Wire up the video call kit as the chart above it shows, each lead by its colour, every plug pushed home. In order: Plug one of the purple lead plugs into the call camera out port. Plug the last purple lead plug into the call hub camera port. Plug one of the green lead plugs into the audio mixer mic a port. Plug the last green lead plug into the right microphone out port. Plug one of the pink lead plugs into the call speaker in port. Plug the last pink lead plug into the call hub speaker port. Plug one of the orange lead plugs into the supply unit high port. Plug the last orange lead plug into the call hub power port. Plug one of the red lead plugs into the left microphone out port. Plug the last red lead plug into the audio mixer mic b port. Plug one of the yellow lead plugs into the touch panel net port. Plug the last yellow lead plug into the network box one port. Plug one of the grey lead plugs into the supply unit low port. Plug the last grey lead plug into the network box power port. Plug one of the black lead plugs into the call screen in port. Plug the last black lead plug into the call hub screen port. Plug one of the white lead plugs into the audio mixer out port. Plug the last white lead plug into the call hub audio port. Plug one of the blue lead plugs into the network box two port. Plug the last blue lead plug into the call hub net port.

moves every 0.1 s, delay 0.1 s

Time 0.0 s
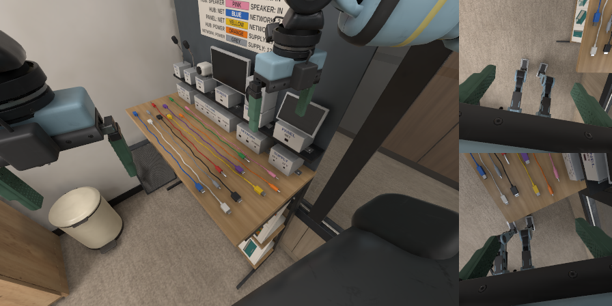C544 R527556334499600501590500544110e602515316 L450556294500600500590500544110e392515246 E473544

hold
E500490
E500465
E500435
E500415
E500416
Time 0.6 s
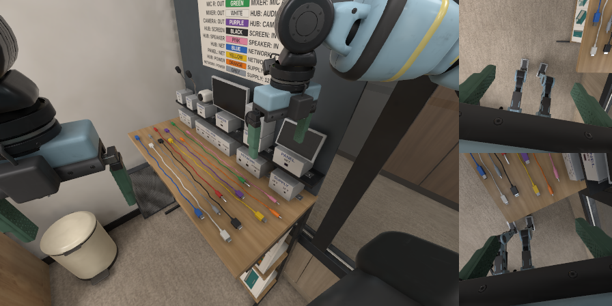C529 R527561331499600501590500544110e602520314 L450561291500600500590500544110e392520243 E473529

E500440
hold
hold
hold
hold
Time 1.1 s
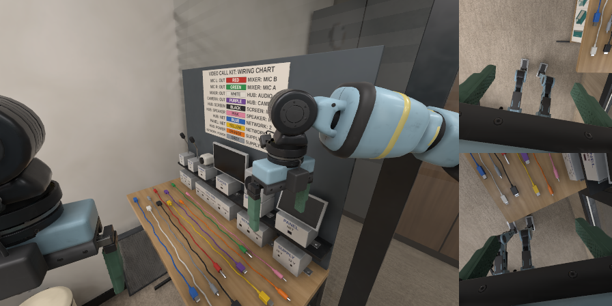C520 R526564331499600501590500544110e601524314 L450564290500600500590500544110e392523242 E473520

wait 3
B500501499
B500503496
B501505492
B502507489
B502510486
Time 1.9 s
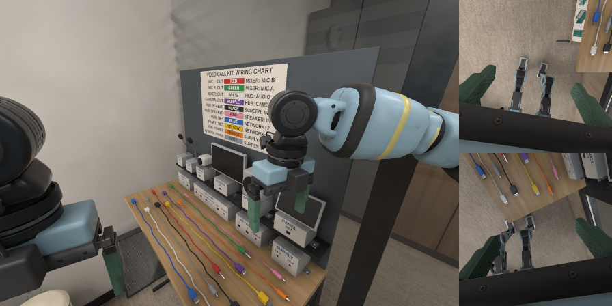C520 R526564331499600501590500544110e601524314 L450564290500600500590500544110e392523242 E473520

B502512482
B502514479
B503516476
B504519473
B504521469
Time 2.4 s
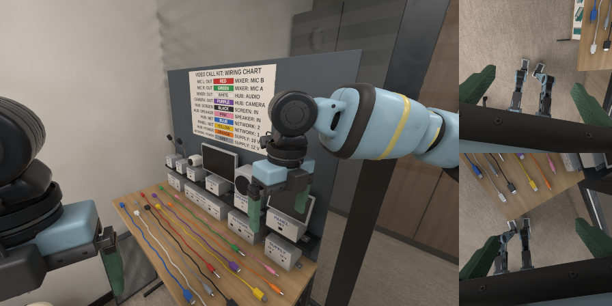C520 R526564331499600501590500544110e601524314 L450564290499600500590500544110e391523242 E473520

B504522467
B505524464
B506526461
B506528458
B506530456
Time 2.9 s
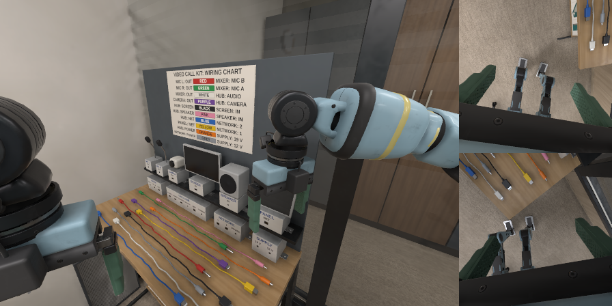C520 R526564331499600501590500544110e601524316 L450564290500600500590500544110e393523240 E473520

B506531454
B507532452
B507534450
B508535448
B508536446
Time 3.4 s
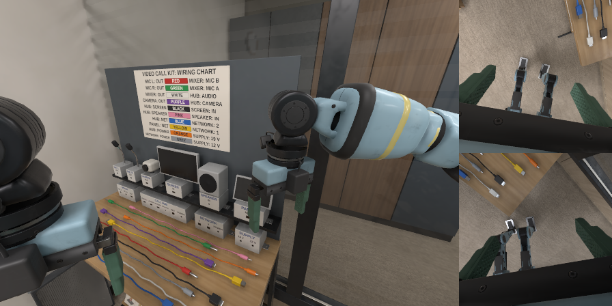C520 R526564331499600501590500544110e601524314 L450564290500600500590500544110e392523242 E473520

B508537444
B508538443
B509539442
B509539442
B509540441
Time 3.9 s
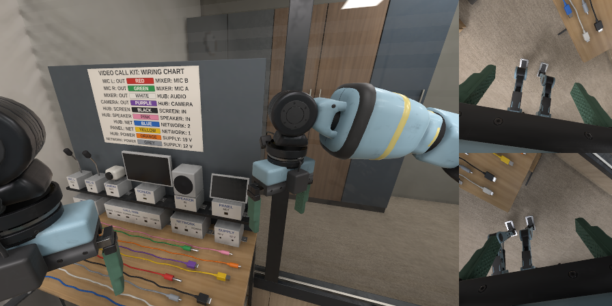C520 R526564331499600501590500544110e602524314 L450564290500600500590500544110e392523242 E473520

B509540440
B509540439
B509540440
B509541440
B509540440
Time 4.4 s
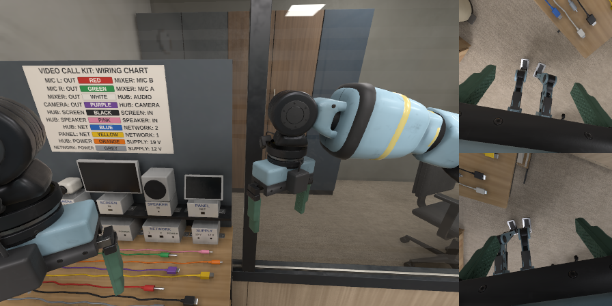C520 R526564331499600501590500544110e601524314 L450564290500600500590500544110e392523242 E473520

B509540440
B509539441
B508539442
B508538443
B508538444
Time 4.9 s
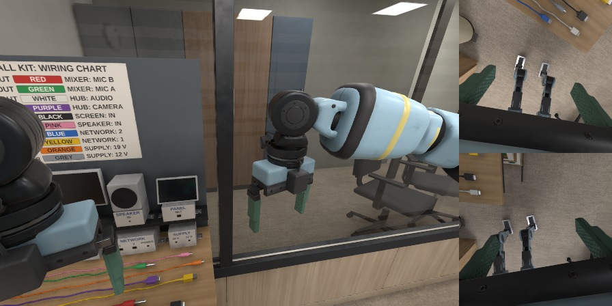C520 R526564331499600501590500544110e601524317 L450564290500600500590500544110e393523240 E473520

B508537445
B508536447
B508534449
B507533451
B506531452
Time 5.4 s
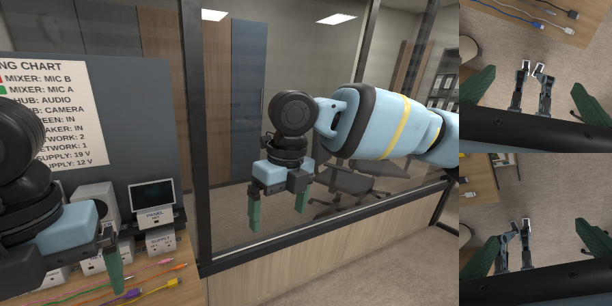C520 R526564331499600501590500544110e602524314 L450564290500600500590500544110e392523242 E473520

B506530455
B506529457
B506527460
B505525463
B505523466
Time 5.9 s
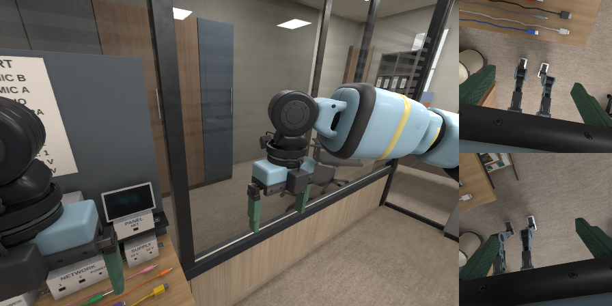C520 R527564331499600501590500544110e602524314 L450564290500600500590500544110e392523242 E473520

B504521468
B504519471
B503517474
B503515478
B502513481
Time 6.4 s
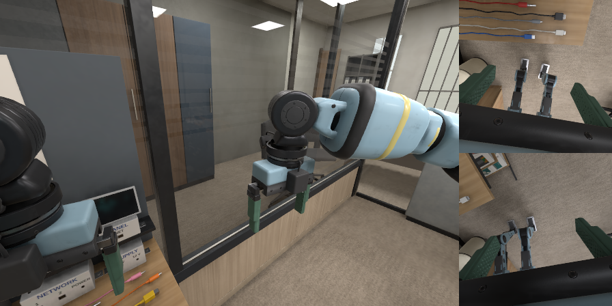C520 R527564331499600501590500544110e602524314 L450564290500600500590500544110e392523242 E473520

B502511484
B501509487
B501506491
B501504495
hold
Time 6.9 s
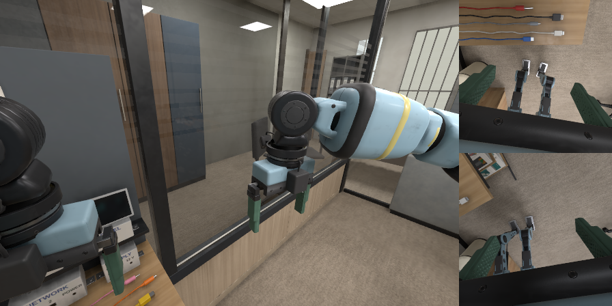C520 R526564331499600501590500544110e601524314 L450564290500600500590500544110e392523242 E473520

hold
hold
hold
E507503
E527511
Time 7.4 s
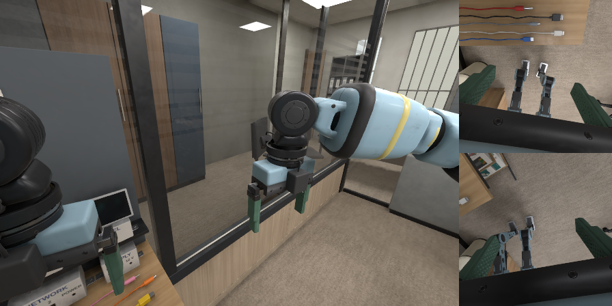C520 R527564331499600501590500544110e602524313 L450564291500600500590500544110e392523243 E473520

E557523
E589537
E618549
E639558
E650563
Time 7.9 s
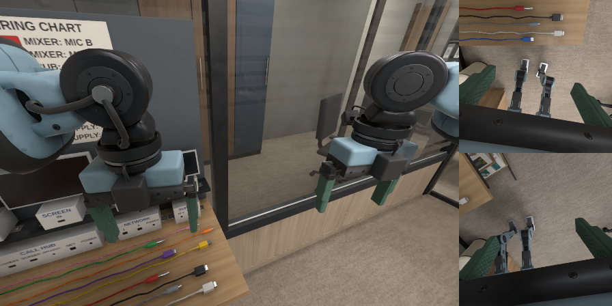C531 R570560308500600501600500498110e629520259 L483560308500600500600500498110e410519292 E500531

E649563
E637557
E615548
E584535
E549520
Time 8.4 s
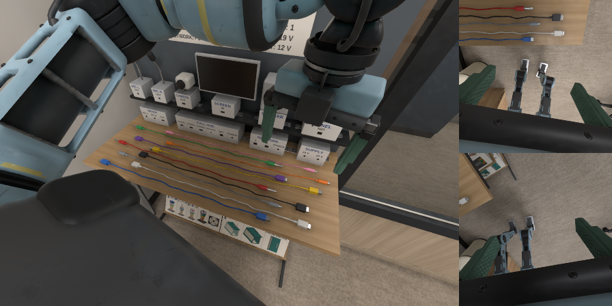C549 R604554245500600501573500432110e615514169 L539554302500600500573500432110e474514339 E542549

hold
hold
hold
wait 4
L500500499499499500500
L500501498498498499500
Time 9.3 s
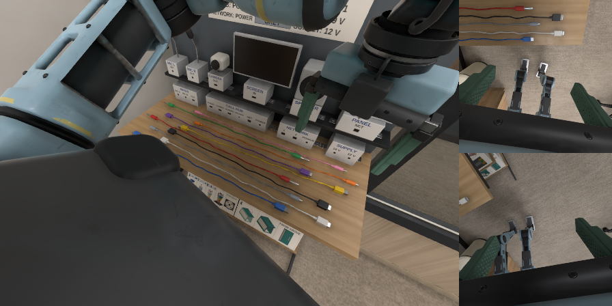C550 R605554240500600501570500428110e612514163 L543554301500600500570500429110e479513341 E544550

L499501497496496499500
L498502495493494499500e492502504
L498502493490492498500e489502505
L498501491488489498500e486502506
L498500489486487498500e485502506
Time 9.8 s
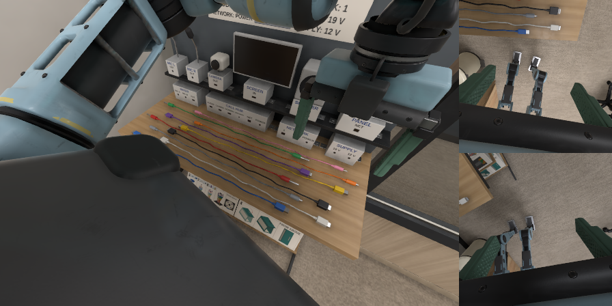C550 R605554240500600501570500428110e612514163 L542555298503599488577490437110e475515343 E544550

L498498488483485498500e482504507
L498496487481482499500e480506508
L499493487478480499500e479508508
L500490487476478500500e475507508
L501487488473475501500e472509508
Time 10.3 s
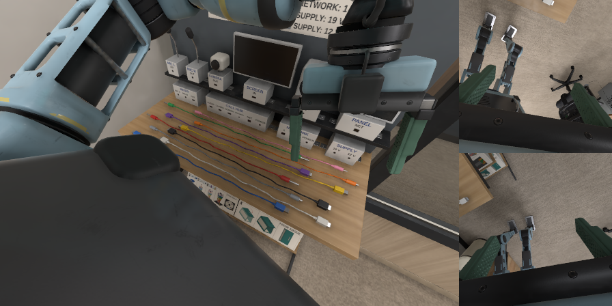C550 R605554240500600501570500428110e612514163 L541552290516587454593471477110e464517347 E544550

L503481490471473502500e471509507
L504477494469472504500e470510506
L506473499466470505500e468511505
L507470505463469506500e465513504
L508468514461468507500e463512502
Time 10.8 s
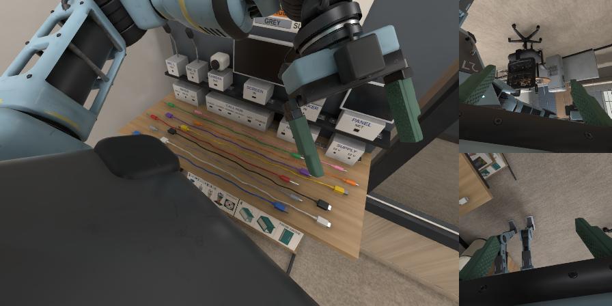C550 R605554240500600501570500428110e612514163 L543541288540557429591482537110e447523351 E544550

L508468523459467509500e464513500
L507468532457467509500e464514498
L505471542454467509500e462515496
L502475551452468509500e461515494
L498481559451468509500
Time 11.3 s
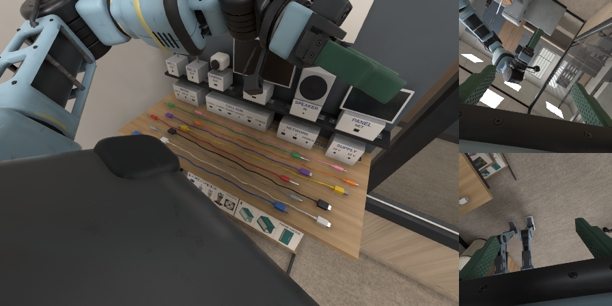C550 R605554240500600501570500428110e612514163 L547525304578511438551545573110e427530350 E544550

L492490566450469509500
L485498571449469507500
L479509572449469506500
L472519571450469505500
L465527568451470504500
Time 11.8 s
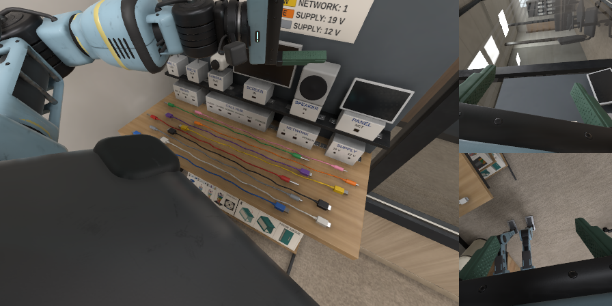C550 R605554240500600501570500428110e612514163 L539524345600492500508599507110e407537343 E544550

L458536562451470502500
L453543554453469501500
L449548545455470501500
L446551534458471500500
L445553524461471500500
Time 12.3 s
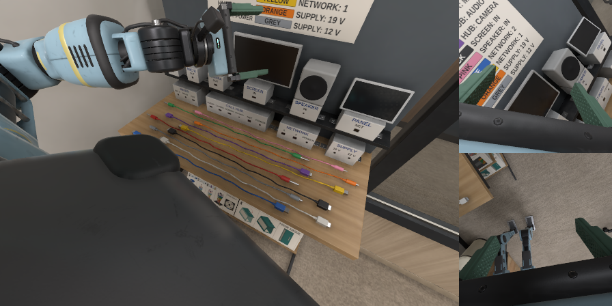C550 R605554240500600501570500428110e612514163 L516545371587515547520577439110e391543332 E544550

Re500500499 L445553514463472500500e480510479
L447551505466473500500e482511479
L450547498469474501500e484510481
L453544492472476501500
L457539488475479501500
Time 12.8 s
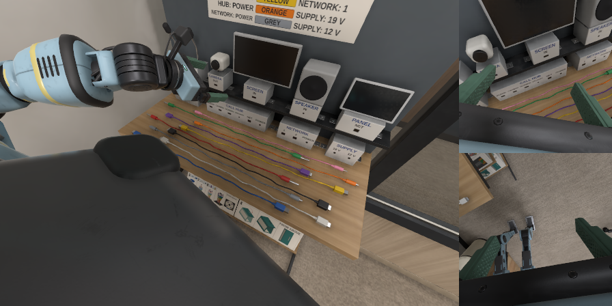C550 R605554240500600501570500428110e612514163 L488572375558553562557529423110e381548320 E544550

L462534485478481502500
L467529484480483502500e492504487
L472524484483485502500e492505488
L476519485487487502500e495505490
L481515486490490502500
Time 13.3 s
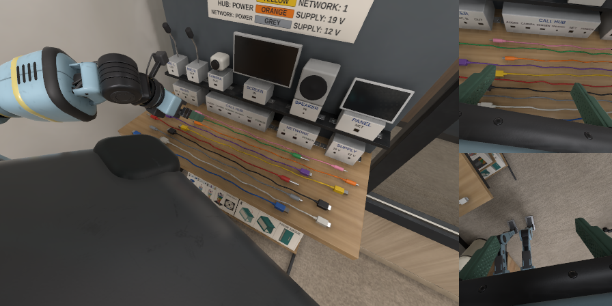C550 R605554240500600501570500428110e612514163 L469589368537576554579505439110e376550313 E544550

L487511490492493501500
L492507494495496501500
L496503497498498501500
L499501499499499500500
L500500500
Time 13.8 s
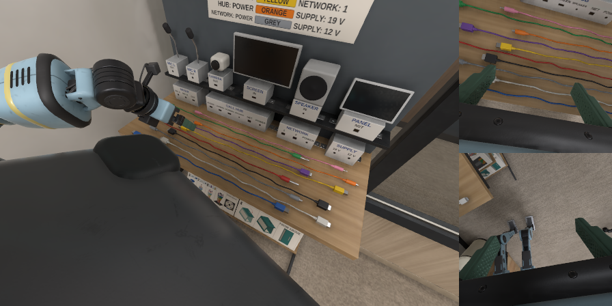C550 R605554240500600501570500428110e612514163 L464593364530582549585500447110e375550311 E544550

hold
hold
L500500500500500500460
L500500500500500500460
L500500500500500500460
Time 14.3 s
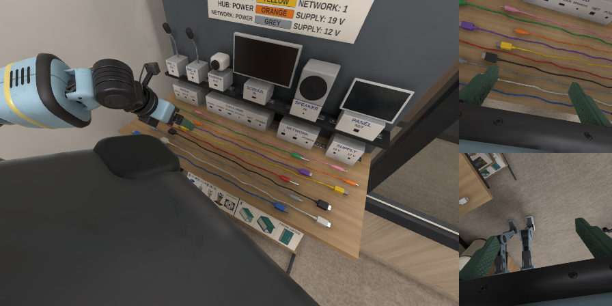C550 R605554240500600501570500428110e612514163 L464593364531582549585500447088e375550311 E544550

L500500500500500500460
L500500500500500500460
L500500500500500500465
hold
hold
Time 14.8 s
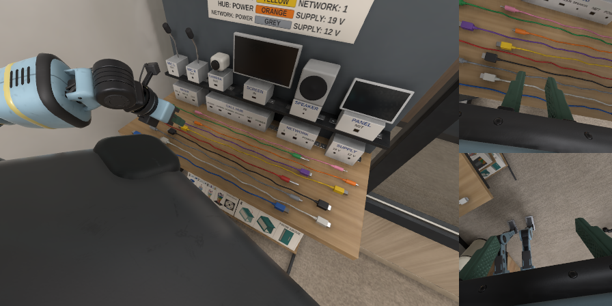C550 R605554240500600501570500428110e612514163 L464593364531582549585500447024e375550311 E544550

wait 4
L498501504500497500500
L496503508500493500500
L493506514500488500500
L491507518500484500500
L490508520501482500500
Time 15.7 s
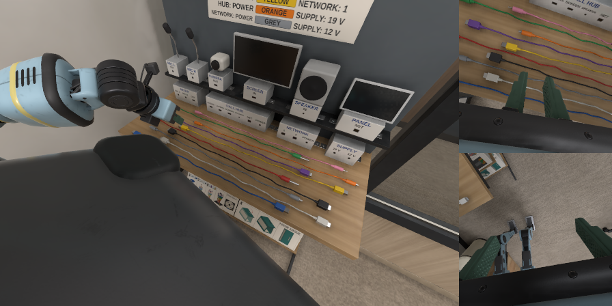C550 R605554240500600501570500428110e612514164 L462595368524582552591500459024e377549314 E544550

L490508520501481501500
L490508519500481501500
L490508519500482500500e510500514
L490508520501482500500
L490508520501482500500
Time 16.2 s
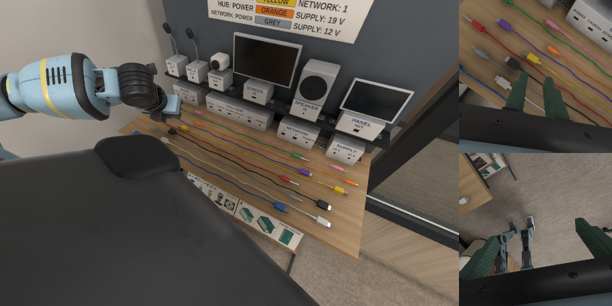C550 R605554240500600501570500428110e612514163 L456599379505582557600500492024e382548322 E544550

L490508519500482500500
L490508519500482500500
L490508519500482501500
L490508520500482501500
L490508520500482500500
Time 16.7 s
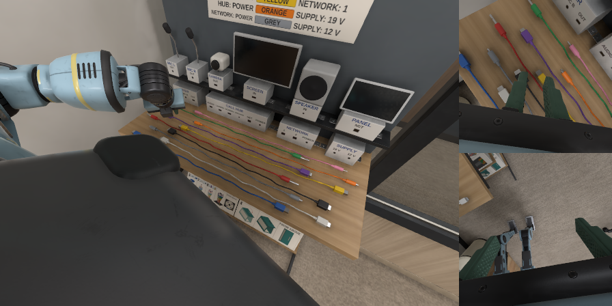C550 R605554240501600501570500428110e612514163 L451604389485582556597500525024e391545331 E544550

L490508520500482500500
L490508519500482500500
L491508519501482500500
L491508519501482500500
L490508519500482501500
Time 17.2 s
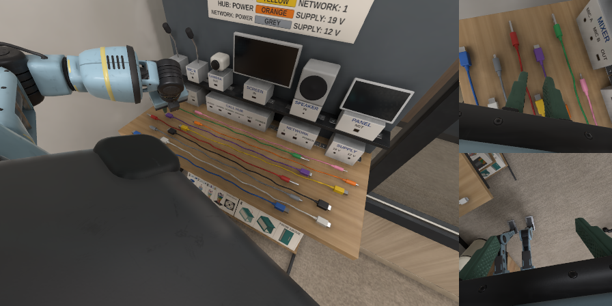C550 R605554240501600501570500428110e612514163 L446609401466582547581500559024e400544339 E544550

L490509520500482501500
L490510520500482500500e524497515
L491512518500483500500
L492512517501484500500
L494514512500489500500
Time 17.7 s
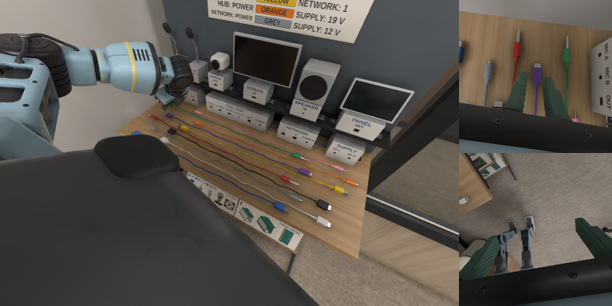C550 R605554240501600501570500428110e612514163 L441614411453581534560501580024e413543346 E544550

L496513507500494500500
L498508502
hold
hold
hold
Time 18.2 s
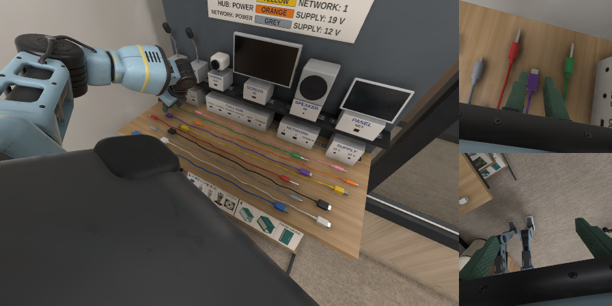C550 R605554240500600501570500428110e612514163 L440618413450581530552501585024e416544347 E544550

L500508501500501499497
L499516501501501498500
L499518500
L499515500
L500511500500501500500
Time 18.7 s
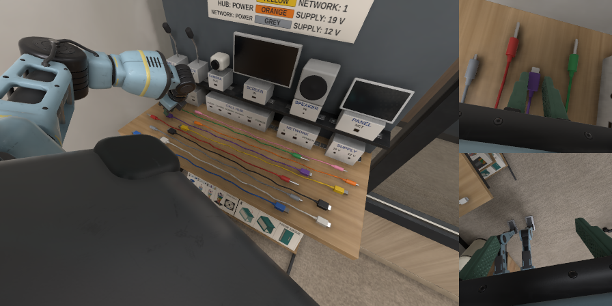C550 R605554240500600501570500428110e612514163 L439624413452582531553499585021e417546347 E544550

L500507500
hold
L500501500
L500500500500500500479
hold
